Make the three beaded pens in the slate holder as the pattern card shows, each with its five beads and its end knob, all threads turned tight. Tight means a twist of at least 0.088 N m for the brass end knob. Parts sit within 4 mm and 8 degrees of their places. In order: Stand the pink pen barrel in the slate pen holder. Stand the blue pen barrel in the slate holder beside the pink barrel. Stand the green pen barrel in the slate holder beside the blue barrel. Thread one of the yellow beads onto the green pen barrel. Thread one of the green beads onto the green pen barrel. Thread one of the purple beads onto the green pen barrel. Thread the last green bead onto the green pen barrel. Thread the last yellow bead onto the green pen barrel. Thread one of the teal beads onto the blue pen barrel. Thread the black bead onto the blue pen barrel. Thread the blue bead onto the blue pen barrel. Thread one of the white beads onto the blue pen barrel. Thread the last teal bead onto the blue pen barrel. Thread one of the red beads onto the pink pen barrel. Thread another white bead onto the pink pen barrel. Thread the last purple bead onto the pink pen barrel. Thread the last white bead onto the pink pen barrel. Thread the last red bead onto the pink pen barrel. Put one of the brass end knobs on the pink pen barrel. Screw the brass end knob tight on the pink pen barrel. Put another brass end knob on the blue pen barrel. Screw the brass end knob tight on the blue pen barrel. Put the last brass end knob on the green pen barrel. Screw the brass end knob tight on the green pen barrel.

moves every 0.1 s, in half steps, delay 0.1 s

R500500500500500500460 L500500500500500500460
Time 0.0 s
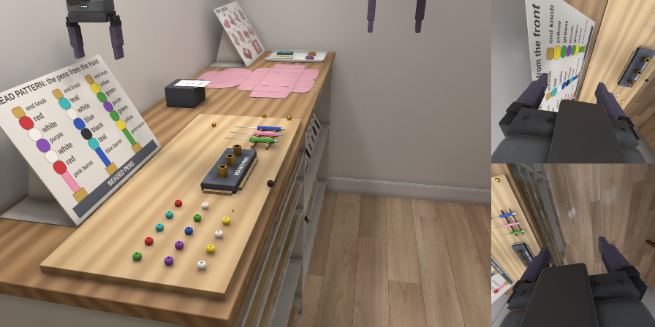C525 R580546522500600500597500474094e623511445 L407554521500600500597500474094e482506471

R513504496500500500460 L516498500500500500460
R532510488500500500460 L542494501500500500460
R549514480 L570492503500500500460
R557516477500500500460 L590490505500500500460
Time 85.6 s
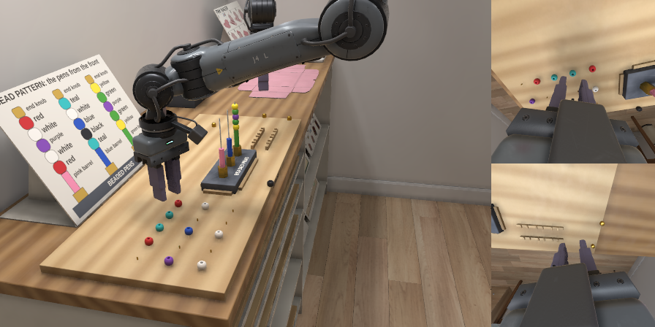C525 R506591572500600500500500600026e573500597 L453608447500600500564500576027e535525427

L498500500
hold
L502502500
L502518500
L500534500
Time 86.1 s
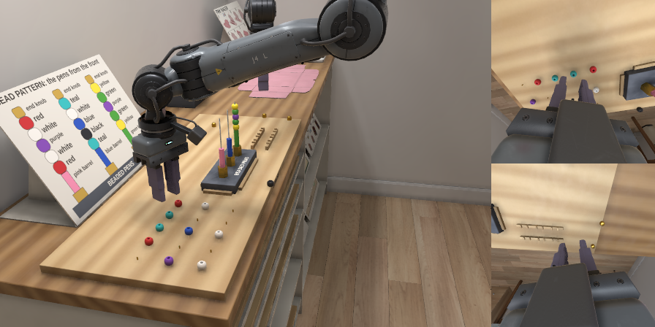C525 R506591572500600500500500600026e573500598 L453609447500600500565500576027e535525428

L498542500
L500546500
L502538502
L502524502
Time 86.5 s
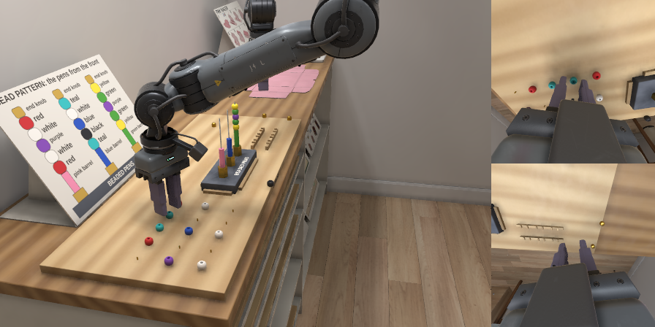C525 R506591572500600500500500600026e573500598 L453618447500600500565500576027e531525430

L500510500
hold
hold
L500500500500500500485
hold
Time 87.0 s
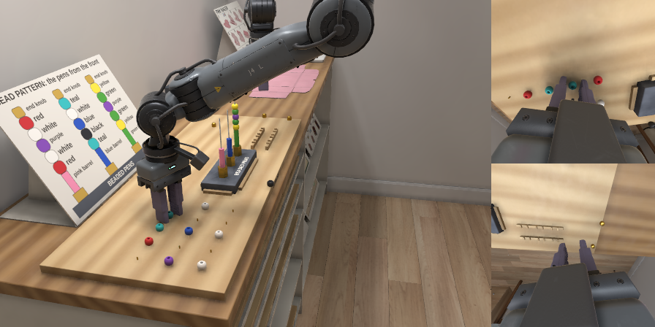C525 R506591572500600500500500600026e573500598 L453621447500600500564500576027e531525431

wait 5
L500500500500500500496
hold
hold
L500478500
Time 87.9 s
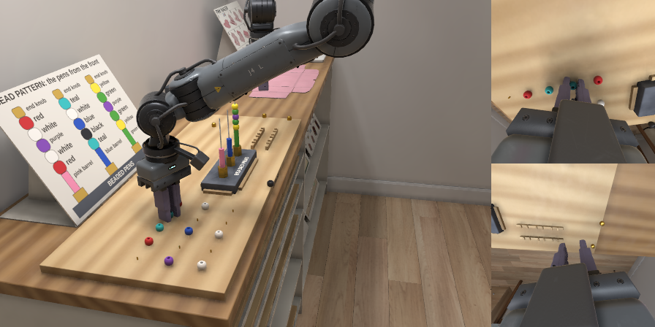C525 R506591572500600500500500600026e573500598 L453620447500600500564500576015e531525431

L501452504
L512434518
L522424535
L528420546
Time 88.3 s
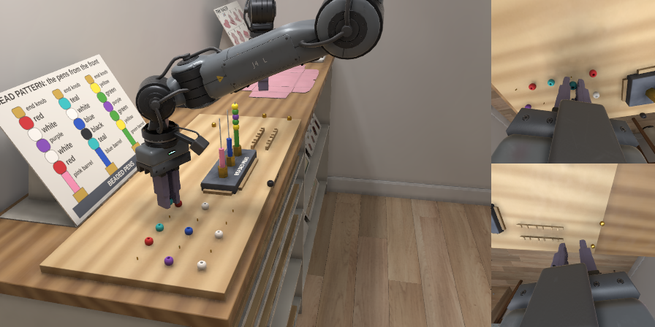C525 R506591572500600500500500600026e573500597 L454609450499600500564500577015e537525427

L528420548
L530420548
L530422548
L533426555
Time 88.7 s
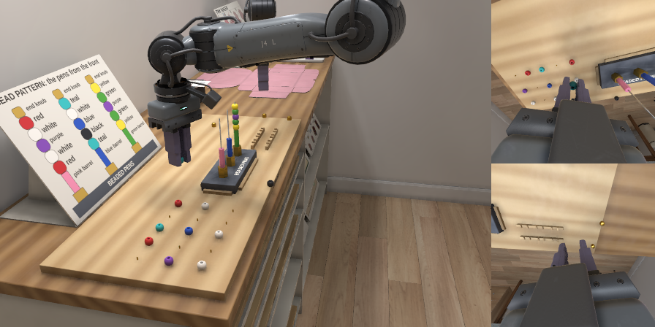C525 R506591572500600500500500600026e573500598 L461591461499600500564501576015e537526417

L537434561
L542450568
L547464575
L548478581
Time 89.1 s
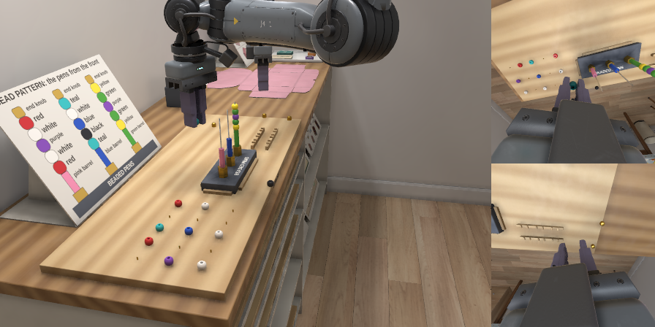C525 R506591572500600500500500600026e573500598 L469578475499600500564501576015e529525413

L548490581
L543496572e480498534
L537496559
L523496539
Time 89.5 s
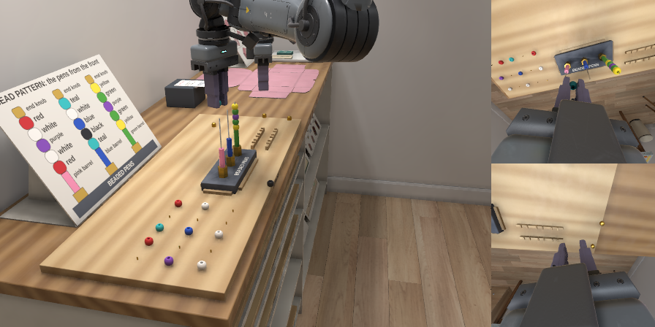C525 R506591572500600500500500600026e573500598 L480575491500600500564501576015e524525419

L513498522
L505500511
L503500504
hold
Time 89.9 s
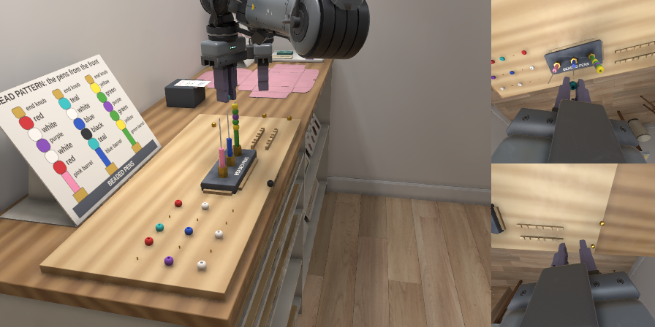C525 R506591572500600500500500600026e573500597 L482575496500600500564500577015e524525421

hold
hold
L498516500
L498532500
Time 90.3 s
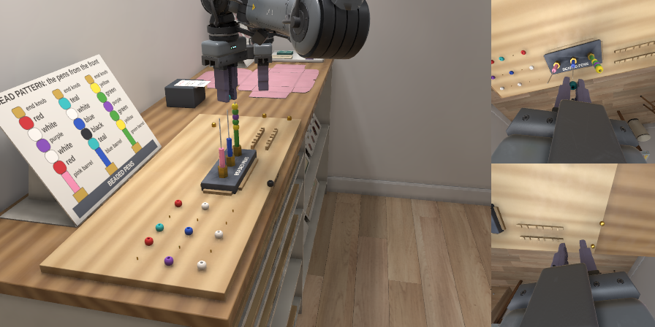C525 R506591572500600500500500600026e573500598 L482576496500600500564500576015e525525421

L500532500
L500530500
L500542500
L500556500
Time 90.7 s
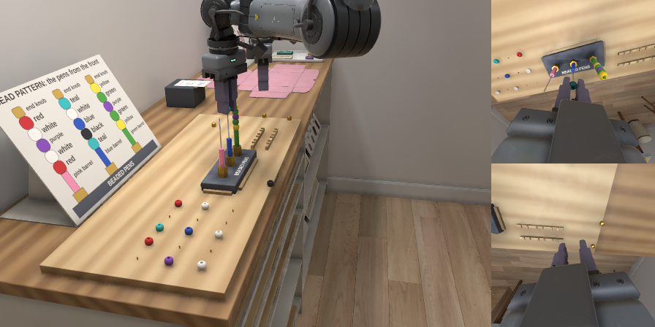C525 R506591572500600500500500600026e573500597 L482585496500600500564500577015e531525425

L500560500
L500554500
L502540500
L500524500
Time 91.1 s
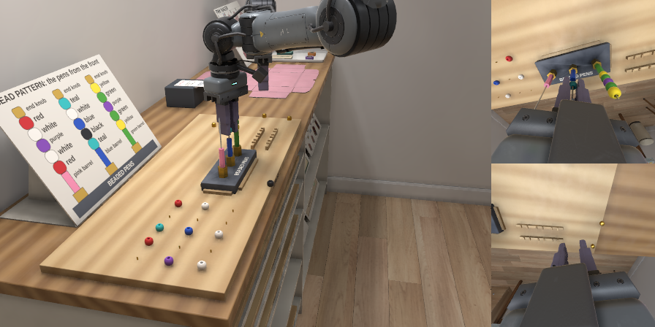C525 R506591572500600500500500600026e573500598 L483596496500600500564500576015e537525430

L500512500
hold
hold
hold
L500500500500500500512
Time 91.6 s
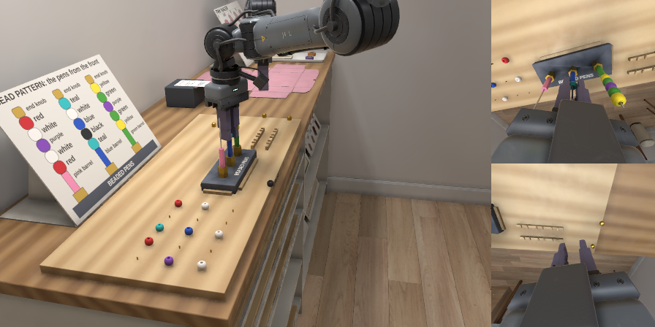C525 R506591572500600500500500600026e573500598 L483598496500600500564500576015e537525431

hold
hold
hold
L500494500
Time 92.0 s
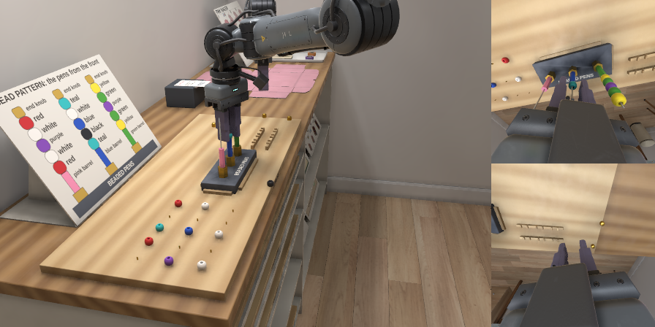C525 R506591572500600500500500600026e573500598 L483598496500600500564500576027e537525431

L498474500
L498452500
L498428498
L504420497
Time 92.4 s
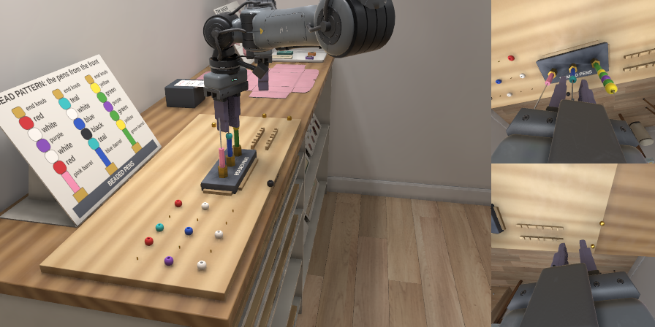C525 R506591572500600500500500600026e573500598 L482588496499600500564500576027e533525426

L525464481
L545518463
L556552457
L552566458
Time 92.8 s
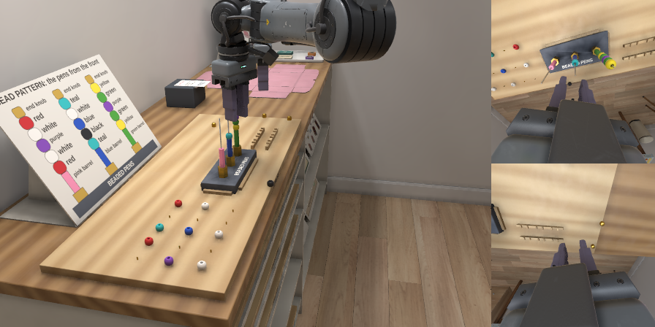C525 R506591572500600500500500600026e573500598 L491588489500600500564500576027e537526417

L551570460
L551568460
L545560465e568490503
L536550472e556490505
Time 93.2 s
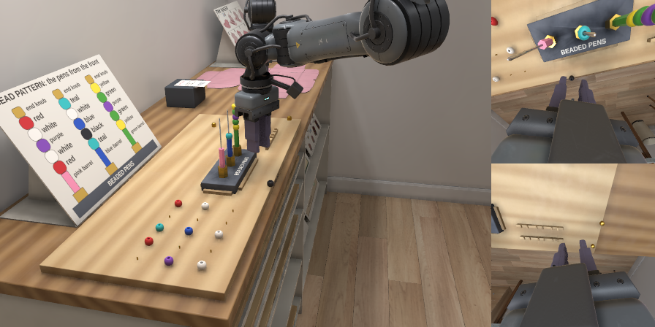C525 R506591572500600500500500600026e573500598 L501603480500600500564500577027e553525415

L525534481
L514520486
L505508495
hold
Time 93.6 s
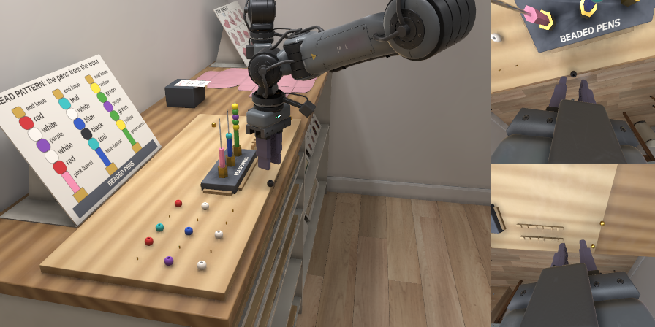C525 R506591572500600500500500600026e573500597 L505608477500600500564500576027e558523415

hold
hold
L500518500
L500536500
L500544500
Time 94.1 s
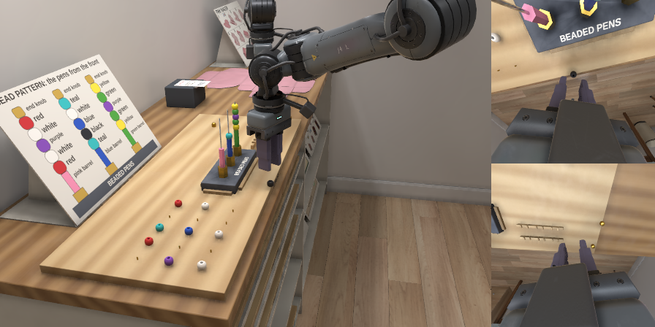C525 R506591572500600500500500600026e573500598 L505611477500600500564500576027e559523417

L498546502
L500538500
L502524502
L500510500
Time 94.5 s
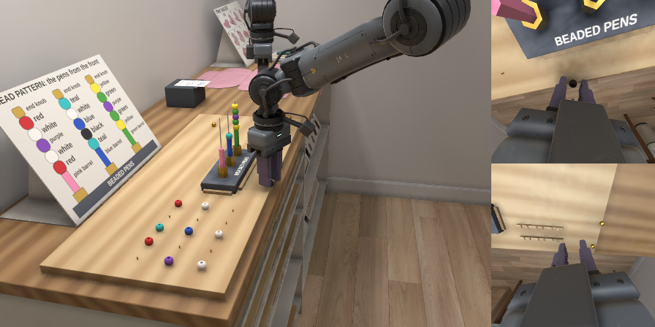C525 R506591572500600500500500600026e573500598 L505620478500600500564500577027e559523422

L500502500
hold
L500500500500500498485
L500500500
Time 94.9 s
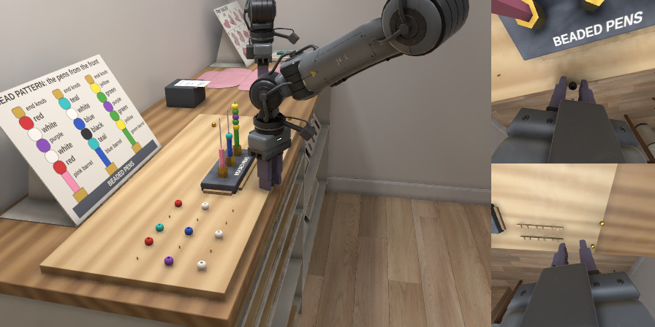C525 R506591572500600500500500600026e573500598 L505621478500600500564500576027e559523422

hold
hold
hold
hold
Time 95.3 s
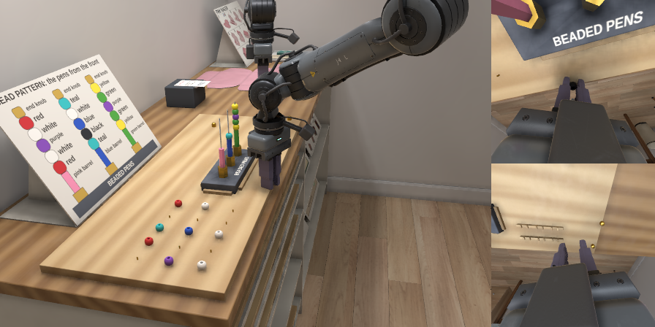C525 R506591572500600500500500600026e573500598 L505621478501600500564500576015e559523422

L500500500500500500496
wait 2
L498478500
L496456503
L487438510
L473426519
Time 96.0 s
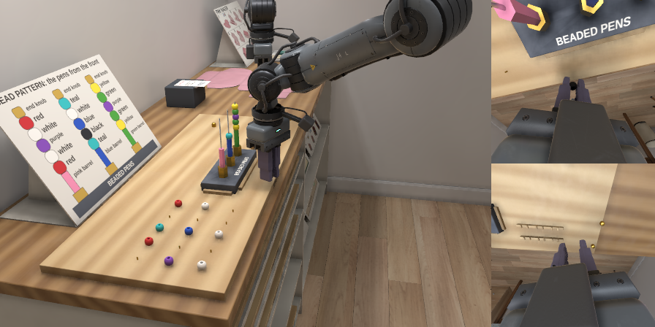C525 R506591572500600500500500600026e573500598 L504612479500600500564500576015e558524419

L466420526
L464420530
L462422529
L460424531
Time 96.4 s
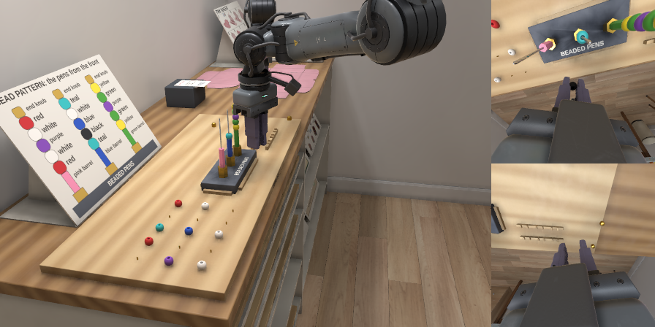C525 R506591572500600500500500600026e573500597 L496594485500600500564500576015e544526415

L455426535
L453432536
L457446535500500500500
L464460530
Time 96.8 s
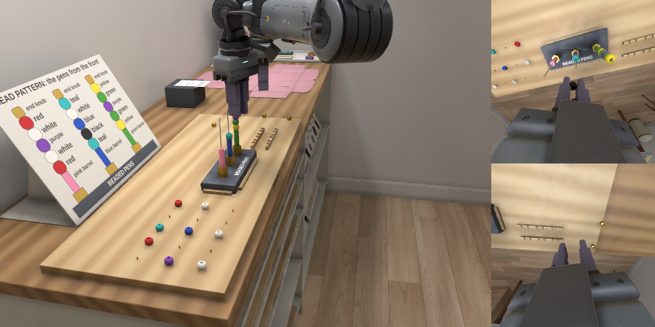C525 R506591572500600500500500600026e573500597 L486579493500600500564500577015e528525418

L475474519
L485486510
L493494505
hold
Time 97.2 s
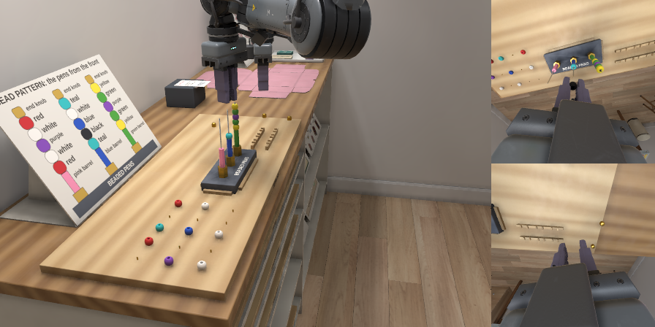C525 R506591572500600500500500600026e573500598 L483575496500600500564500577015e525525421

hold
hold
L498518502
L498536502
L500540500
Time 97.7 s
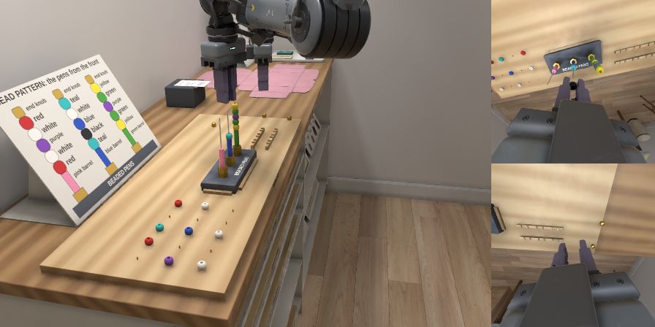C525 R506591572500600500500500600026e573500597 L482578496500600500564500577015e527525423

L500540500
L500552500
L500560500
L500550500
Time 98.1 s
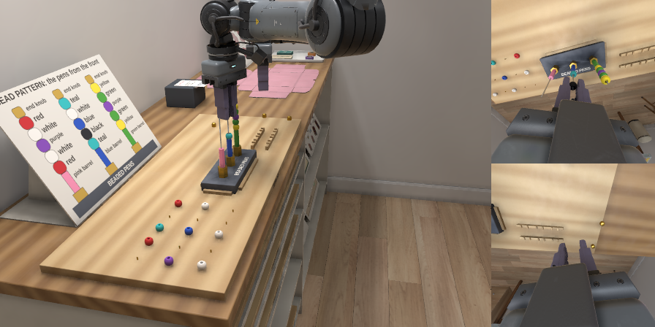C525 R506591572500600500500500600026e573500597 L482589496501600500564500577015e534525428

L500530500
L500514500
hold
hold
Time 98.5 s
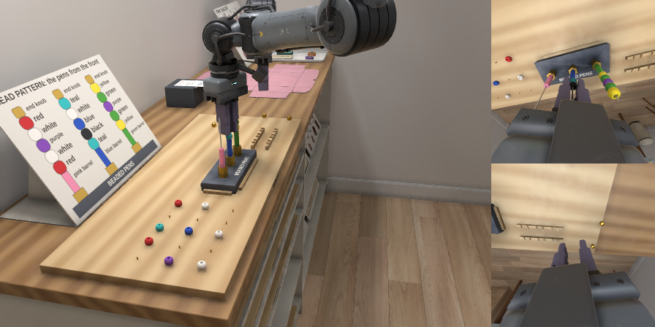C525 R506591572500600500500500600026e573500597 L482595496500600500564500576015e536525430

hold
L500500500500500500512
hold
hold
hold
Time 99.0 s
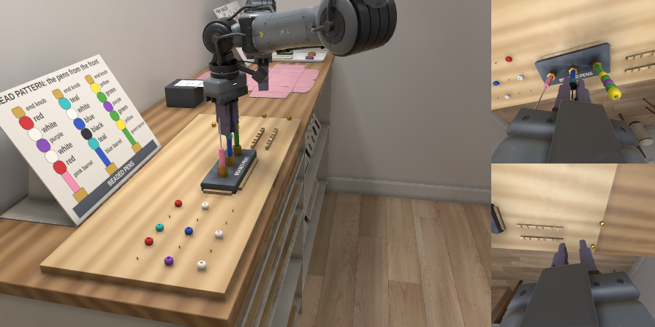C525 R506591572500600500500500600026e573500598 L482595496500600500564500576019e536525430

hold
hold
L500494500
L500474500
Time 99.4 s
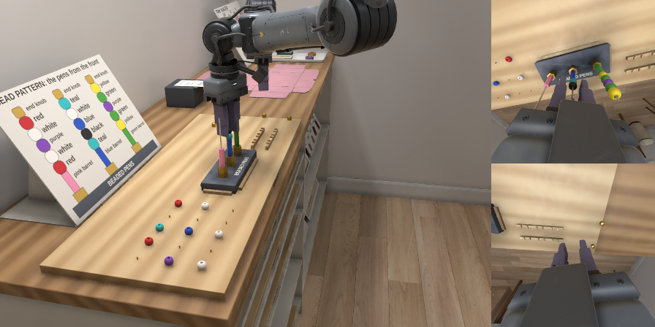C525 R506591572500600500500500600026e573500598 L482594496500600500564500576027e536525429

L498450498
L497428494
L494420481
L487444448e465498445
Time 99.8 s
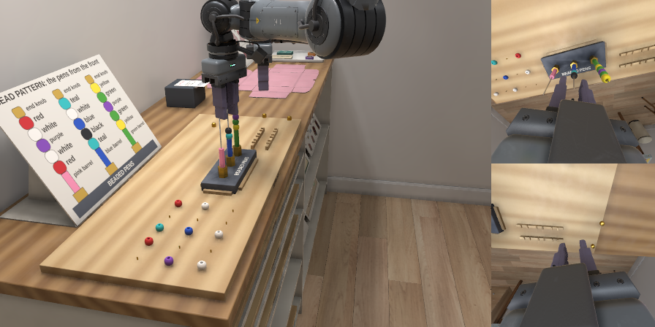C525 R506591572500600500500500600026e573500598 L482580494500600500564500576027e528525421

L478476419
L476494406
L476502404
L474510404
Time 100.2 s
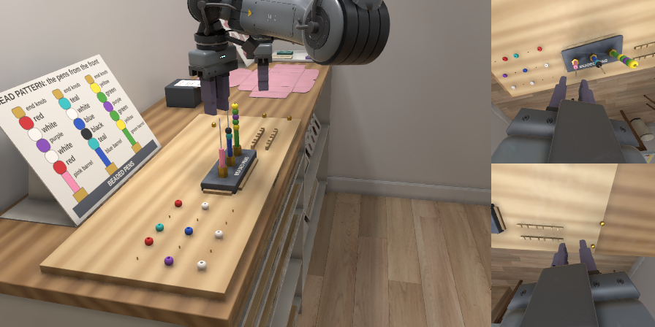C525 R506591572500600500500500600026e573500597 L476577475500600500564499576027e530525409

L474520406
L475534414
L478548421
L479560427
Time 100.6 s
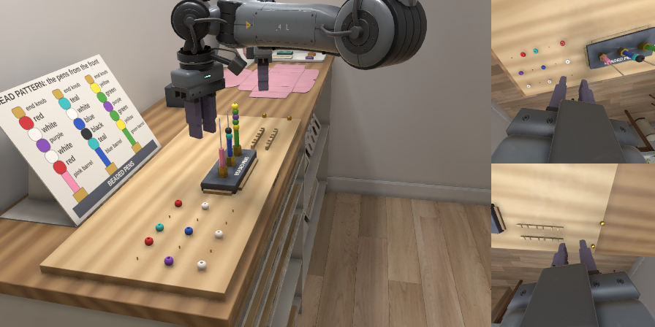C525 R506591572500600500500500600026e573500597 L470584455501600501564499576027e542525408

L481568431
L482572435
L482572437
L485564444
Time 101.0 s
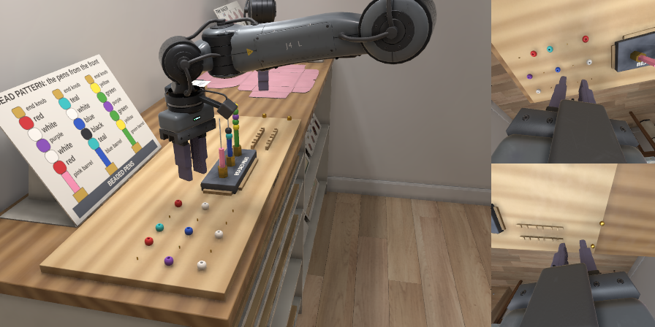C525 R506591572500600500500500600026e573500597 L466599440501600500564499577027e549525421

L488552454
L492536471
L494520483
L497508494
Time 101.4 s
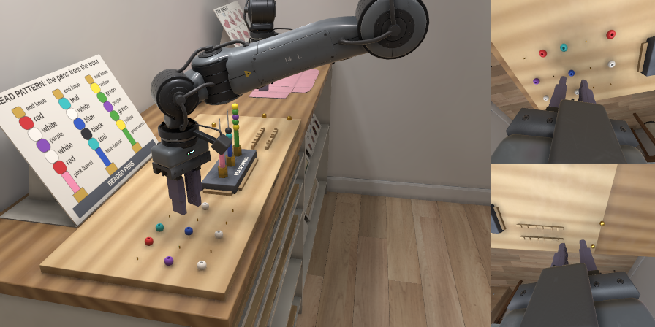C525 R506591572500600500500500600026e573500597 L464608432501600500564499576027e548525426

L498502498
hold
hold
L500518500
L500536500
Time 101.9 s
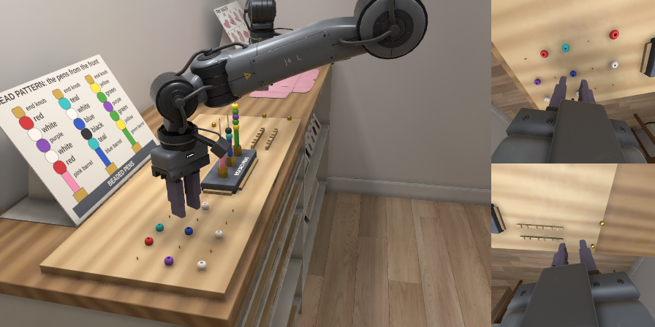C525 R506591572500600500500500600026e573500597 L464610432500600500564500576027e547525426

L500544502
L500546502e483498522
L500536500e486498518
L502524502
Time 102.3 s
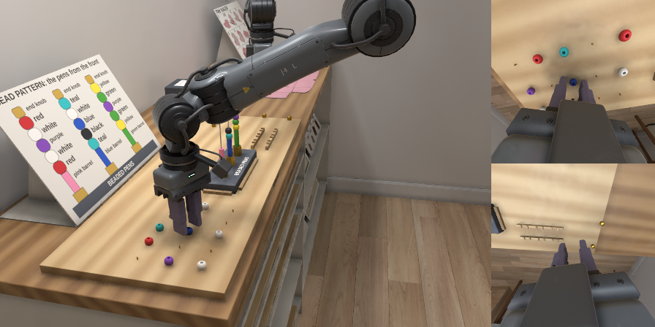C525 R506591572500600500500500600026e573500597 L464619432500600500564500576027e544525431

L500512500
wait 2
L500500500500500500485
L502500500
hold
